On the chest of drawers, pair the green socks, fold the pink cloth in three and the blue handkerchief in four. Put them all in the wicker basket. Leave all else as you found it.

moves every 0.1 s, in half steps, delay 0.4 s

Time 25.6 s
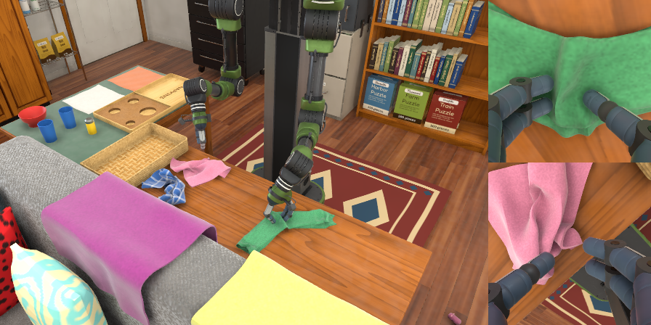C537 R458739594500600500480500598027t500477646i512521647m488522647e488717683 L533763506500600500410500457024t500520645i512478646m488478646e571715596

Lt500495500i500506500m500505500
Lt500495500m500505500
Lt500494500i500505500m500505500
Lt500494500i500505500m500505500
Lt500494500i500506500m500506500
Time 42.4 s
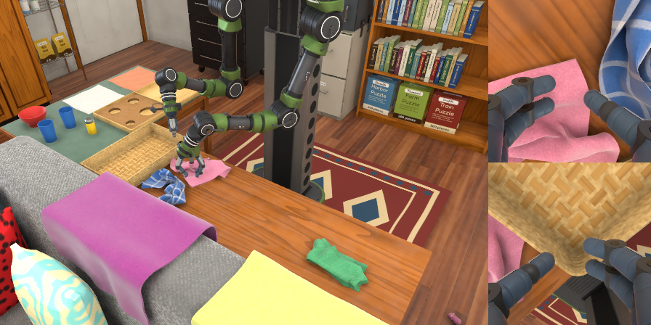C537 R425739618500600500480500598027t500477646i512521647m488522647e487717680 L449753561500600499401500483026t500522645i512479646m488479646e544710600

L500534504t500506500i500494500m500494500
L500548504
L499550506501500502500
L500542504i500499500
L502532503
hold
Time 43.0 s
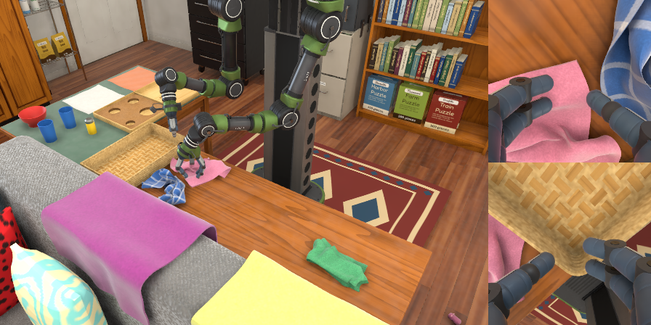C537 R425739618500600500480500598027t500477646i512521647m488522647e487717680 L449756562500600499401500483035t500527645i512475646m488475646e544710601

hold
hold
hold
Lt500495500i500504500m500504500
hold
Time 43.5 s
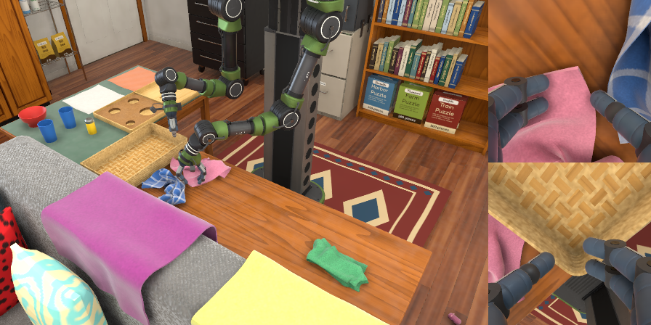C537 R425739618500600500480500598027t500477646i512521647m488522647e487717680 L448763562500600500401500483038t500528645i512473646m488473646e545710601

Lt500495500
Lt500495500i500504500m500504500
L500504500t500495500
Lt500495500i500504501m500504501
Lt500495500
Lt500495500i500504500m500504500
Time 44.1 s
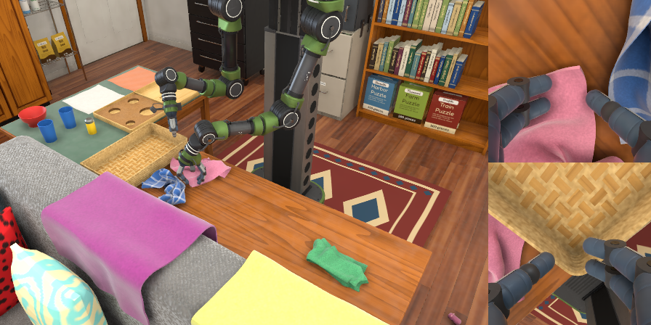C537 R425739618500600500480500598027t500477646i512521647m488522647e487717680 L449763562500600500401500483031t500523645i512476646m488475646e545710601

Lt500495500i500505500m500505500
Lt500495500i500505500m500505500
Lt500495500i500504500
Lt500495500i500505500m500504500
Lt500495500m500504500
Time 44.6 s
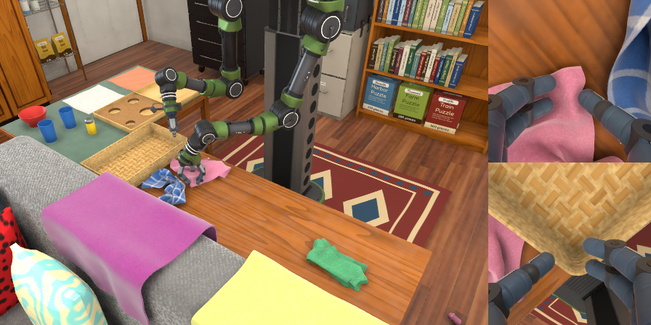C537 R425739618500600500480500598027t500477646i512521647m488522647e487717680 L448763562500600500401500483020t500516645i512480647m488478646e544710601

Lt500495500i500504500m500504500
Lt500495500i500504501m500504501
Lt500494499i500504500m500504500
Lt500494499i500505500m500505500
Lt500498499i500502500m500506500
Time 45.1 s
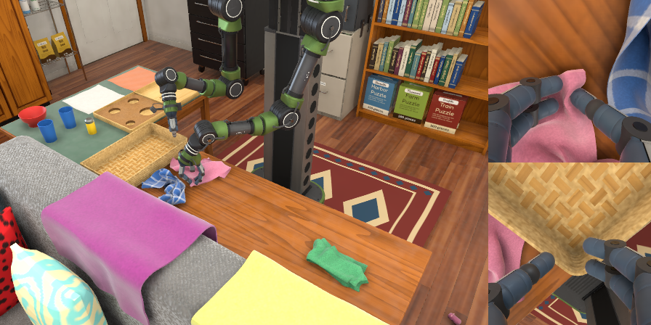C537 R425739618500600500480500598027t500477646i512521647m488522647e487717680 L448763562500600500401500483005t500507646i512486646m488485646e544710601

Lt500495498i500504499m500503499
Lt500490495i500508497m500506497
Lt500486493i500510496m500509496
Li500510496
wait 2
L517494489500496500500
L533486474502490499500
L551480453502484499500
L565482442500480500500
L571486436500480500500
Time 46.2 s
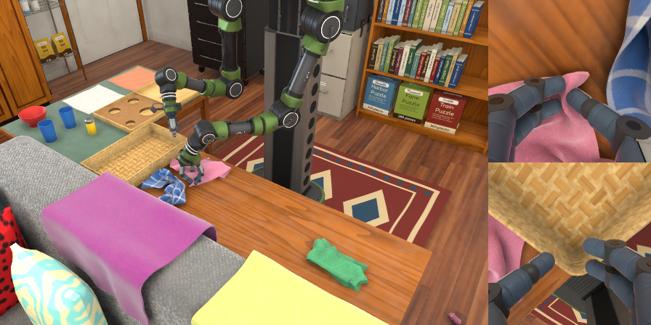C537 R425739618500600500480500598027t500477646i512521647m488522647e487717680 L449763562500600500401500483001t500505646i512488647m488486646e545710601

L569492437500480500500
L558496446500482500500
L546500457500486500500
L531500474
L516500488499496498500
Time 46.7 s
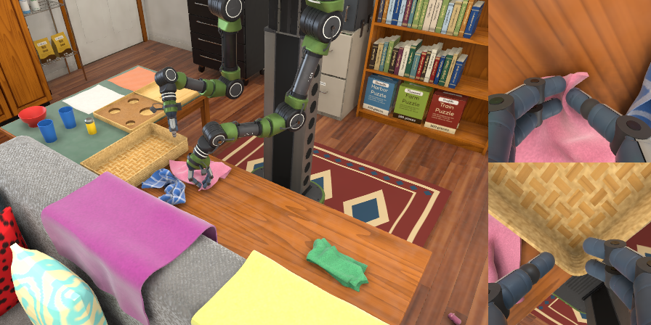C537 R425739618500600500480500598027t500477646i512521647m488522647e487717680 L460760552500600501404500472001t500505646i512488647m488487646e550712600

hold
hold
hold
B500501500
B500506500
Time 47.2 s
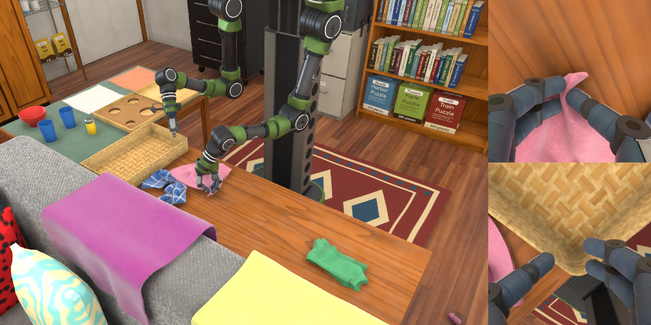C537 R425739618500600500480500598027t500477646i512521647m488522647e487717680 L467760545500600501407500464000t500505646i512488647m488487646e554713600

B500517500
R504498500 B500529500
B500541501
B500550501
B500558501
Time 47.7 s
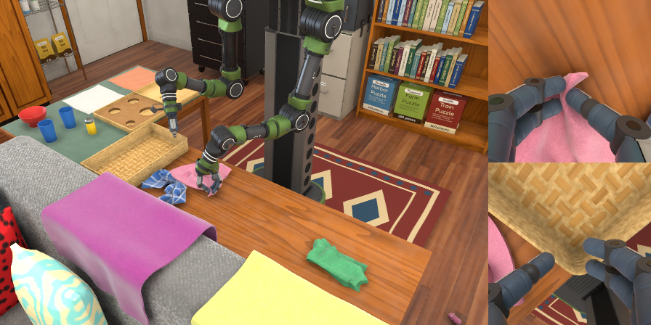C537 R426739617500600500480500598027t500477646i512521647m488522647e487717680 L468760544501600500407501464000t500505646i512488647m488487646e554713599

B499563501
B499566501
B500566500
B500564500
B500560501
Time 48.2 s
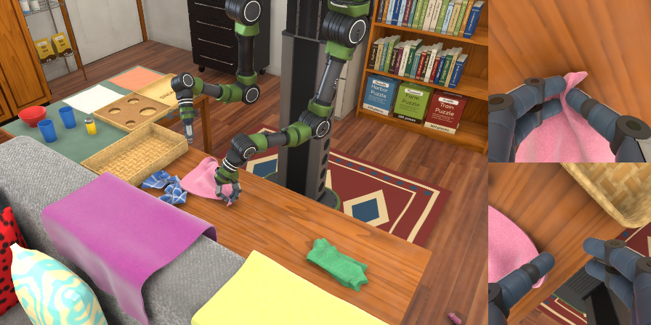C537 R450739600500600500479500598027t500477646i512521647m488522647e511717662 L492760526501600501407501464000t500505646i512488647m488487646e579713582

B500554501
B500546501
B499536500
B500524500
B500512500
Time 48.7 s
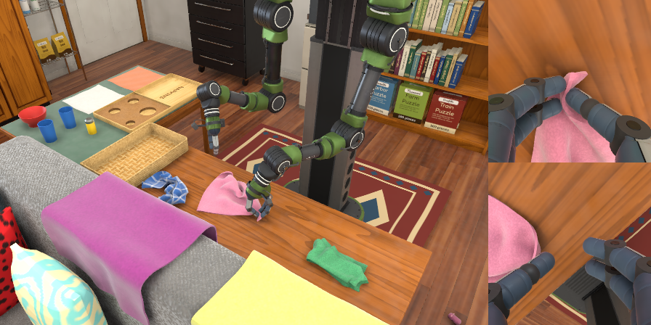C537 R474739582500600500479500598027t500477646i512521647m488522647e533717646 L517760508500600501407501463000t500505646i512488647m488487646e601713566

hold
hold
hold
hold
hold
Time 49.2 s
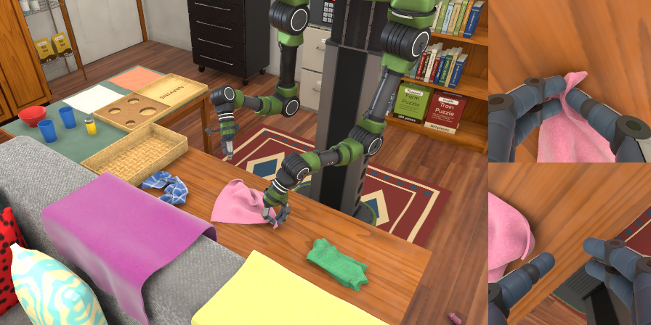C537 R486738573500600500479500598027t500477646i512521647m488522647e547717636 L529760500500600501407500463000t500505646i512488647m488487646e614713556

R500502474500504500500t500495500i500506500m500505500
R494508445500508500500t500492500i500508500m500507500
R489512412500514500500
R487514390500518500500
R485514375498520501500t500499500
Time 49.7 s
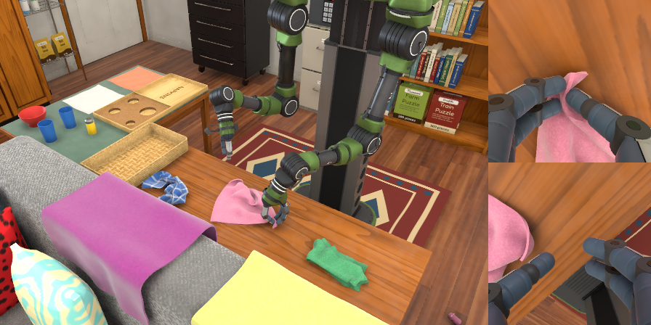C537 R486739573500600500480500598029t500476646i512522647m488523647e547717636 L528760500500600501407501463000t500505646i512488647m488487646e614713556

R485514368498520501500
R484514366498520501500
R484512366498520501500
R484512366498522501500
R485516368498522501500
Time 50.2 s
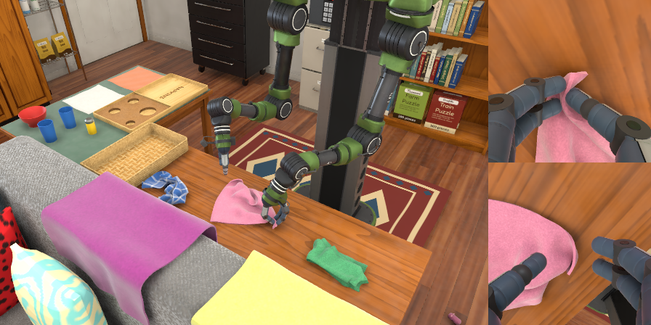C537 R482742551500600501492499600042t500470646i512528647m488529647e537716626 L528760500501600500407501463000t500505646i512488647m488487646e614713556

R486524374498520501500
R487530385497518502500
R489536408497514502500
R490538433497510502500
R495528463498506501500
